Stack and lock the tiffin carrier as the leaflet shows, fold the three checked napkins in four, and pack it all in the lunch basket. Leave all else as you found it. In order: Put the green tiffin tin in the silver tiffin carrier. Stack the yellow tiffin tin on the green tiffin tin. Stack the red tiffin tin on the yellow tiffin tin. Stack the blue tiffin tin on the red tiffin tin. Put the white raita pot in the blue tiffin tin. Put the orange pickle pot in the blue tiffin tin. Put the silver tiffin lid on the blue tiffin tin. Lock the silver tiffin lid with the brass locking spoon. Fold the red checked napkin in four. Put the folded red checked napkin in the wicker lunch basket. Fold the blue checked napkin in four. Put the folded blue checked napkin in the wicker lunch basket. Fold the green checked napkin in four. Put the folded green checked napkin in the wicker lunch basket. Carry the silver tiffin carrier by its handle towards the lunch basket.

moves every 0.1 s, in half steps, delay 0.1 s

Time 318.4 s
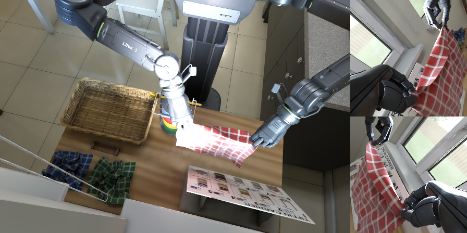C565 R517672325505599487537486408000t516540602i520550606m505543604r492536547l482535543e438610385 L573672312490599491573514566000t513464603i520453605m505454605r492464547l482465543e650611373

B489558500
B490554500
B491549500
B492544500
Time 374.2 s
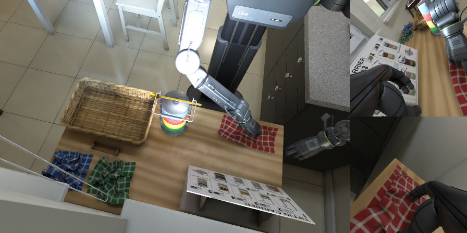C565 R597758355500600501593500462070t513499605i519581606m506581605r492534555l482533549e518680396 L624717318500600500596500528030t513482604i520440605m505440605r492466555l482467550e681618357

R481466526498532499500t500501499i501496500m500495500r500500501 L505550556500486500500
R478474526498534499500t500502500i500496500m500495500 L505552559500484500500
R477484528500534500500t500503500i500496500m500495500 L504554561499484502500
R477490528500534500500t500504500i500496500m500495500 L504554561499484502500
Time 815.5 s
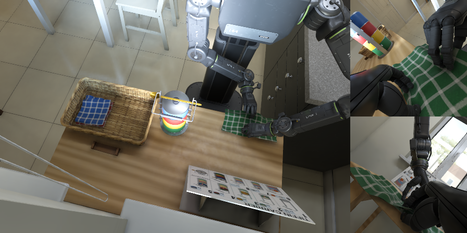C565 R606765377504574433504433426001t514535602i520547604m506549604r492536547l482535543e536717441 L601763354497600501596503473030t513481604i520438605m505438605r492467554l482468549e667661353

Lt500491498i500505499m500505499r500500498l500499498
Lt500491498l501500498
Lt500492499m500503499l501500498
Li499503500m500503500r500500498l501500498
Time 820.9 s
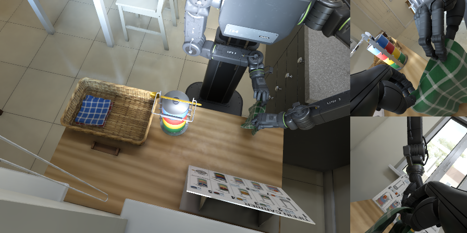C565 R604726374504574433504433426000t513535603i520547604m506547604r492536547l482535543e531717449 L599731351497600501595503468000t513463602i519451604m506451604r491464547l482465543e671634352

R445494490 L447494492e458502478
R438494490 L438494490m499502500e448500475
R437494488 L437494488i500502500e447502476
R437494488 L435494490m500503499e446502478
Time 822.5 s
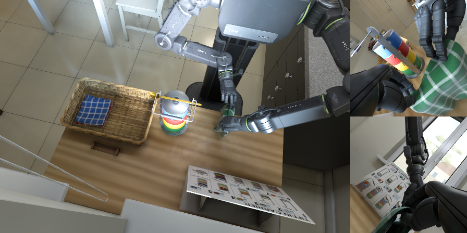C565 R568726369504574433504433426000t513535603i520547604m506547604r492536547l482535543e499710452 L563730347497600501595503468000t513464603i519452605m505452605r491464547l482465543e639635342

R461502503 L461502503
R476502503 L477500502
R490500502
hold
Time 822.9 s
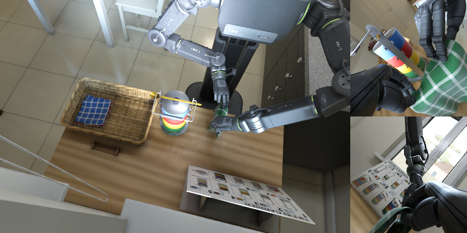C565 R561726370504574433504433426000t513535603i520547604m506547604r492536547l482535543e492707453 L556731347497600501595503468000t513464603i519452605m505452605r491464547l482465543e632636341

hold
hold
hold
R502500501
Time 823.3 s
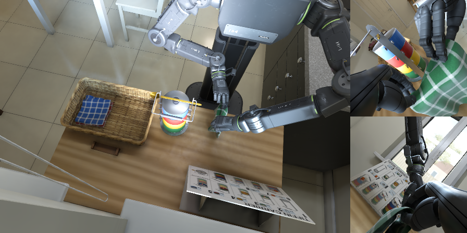C565 R561726370504574433504433426000t513535603i520547604m506547604r492536547l482535543e492707453 L556731347497600501595503468000t513464603i519452605m505452605r491464547l482465543e632636341

L504500501
hold
hold
hold
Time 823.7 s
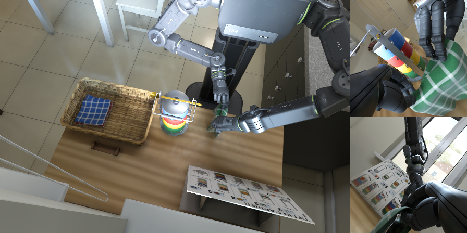C565 R561727370504574433504433426000t513535603i520547604m506547604r492536547l482535543e492707453 L556731347497600501595503468000t513464603i519452605m505452605r491464547l482465543e632636341

hold
hold
hold
hold
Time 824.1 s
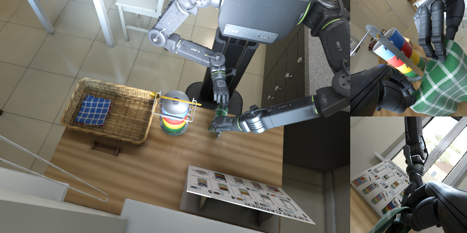C565 R561727370504574433504433426000t513535603i520547604m506547604r492536547l482535543e492707453 L556731347497600501595503468000t513464603i519452605m505452605r491464547l482465543e632636341

hold
hold
hold
hold
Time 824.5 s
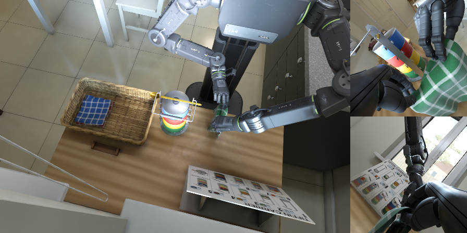C565 R561727370504574433504433426000t513535603i520547604m506547604r492536547l482535543e492707453 L556731347497600501595503468000t513464603i519452605m505452605r491464547l482465543e632636341

hold
hold
hold
hold
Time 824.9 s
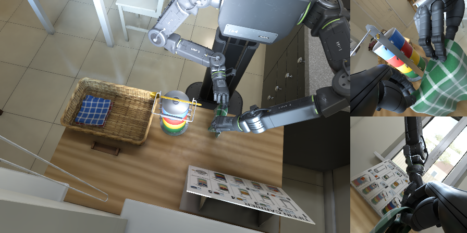C565 R561727370504574433504433426000t513535603i520547604m506547604r492536547l482535543e492707453 L556731347497600501595503468000t513464603i519452605m505452605r491464547l482465543e632636341

hold
hold
hold
hold
R503510503502500507500 L502508501500500503500
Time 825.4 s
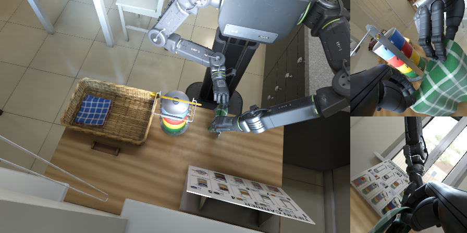C565 R561727370504574433504433426000t513535603i520547604m506547604r492536547l482535543e492707453 L556731347497600501595503468000t513464603i519452605m505452605r491464547l482465543e632636341

R504520501502500513500 L502518501
R504528501503500518500 L502526501502500504500
R504528501503500518500 L502526501500500506500
R510520501504500519500 L508520499502500507500
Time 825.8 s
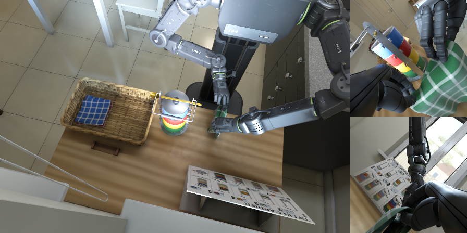C565 R561730370498575434509434425000t513535603i520547604m506547604r492536547l482535543e493707453 L556734347495600502594505468000t513464603i519452605m505452605r491464547l482465543e633640341

R517514499504500519500 L517512499502500507500
R527510496504500519500 L527508496502500510500
R535512493506500518500 L535508493504500511500
R541512492506500518500 L541510492504500514500
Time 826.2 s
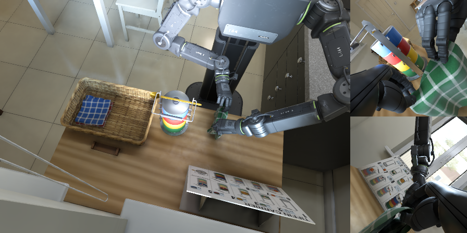C565 R564733369490576436516438423000t513535603i520547604m506547604r492536547l482535543e497710452 L559737346490599503594510468000t513464603i519452605m505452605r491464547l482465543e638645342

R541512492506500518500e543520476 L542512491504500514500
R542512494504498519500 L542512494504500514500
R539514494504498519500 L541512492505500512500
R534512494503500518500 L534510494504500511500
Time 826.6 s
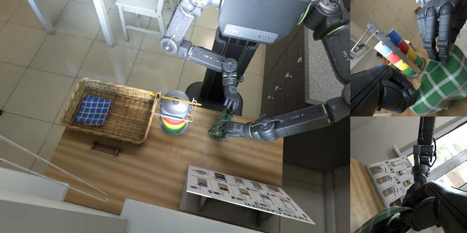C565 R571735367481576438523443422000t513535603i520547604m506547604r492536547l482535543e505713448 L566739345482598506593519468000t513464603i519452605m505452605r491464547l482465543e650653345

R528510495504500517500 L528508495502500510500
R524510497504500517500 L521508497504500508500
R523512498504500519500e538508501 L521512497504500508500
R525520498504500519500e549508510 L524518497504500508500
